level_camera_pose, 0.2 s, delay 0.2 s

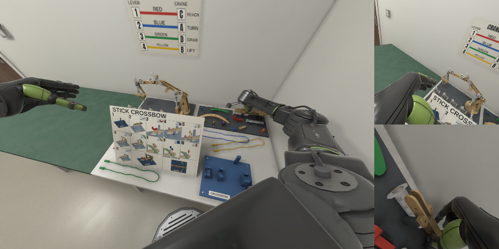R 427 569 613, 56 82 -13, 22 1 98, 10, tips 15 29 124, 15 66 125, 6 43 75, -10 41 66, -21 39 59. L -312 215 291, 61 62 49, 63 -1 -78, 96, tips 15 12 123, 21 -106 124, 4 -106 125, -13 -107 122, -28 -104 102. Base. Head -24 49. Camera 624, 0 75 66, 100 0 0
R607642403556582487522501598010t500500500i500500500m500500500r500500500l500500500 L422554323561562549563499422096t500500500i500500500m500500500r500500500l500500500 B500500500 E500500

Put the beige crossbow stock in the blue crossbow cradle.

R607642403556582487522501598000t501516496i502485497m500500498r500500499
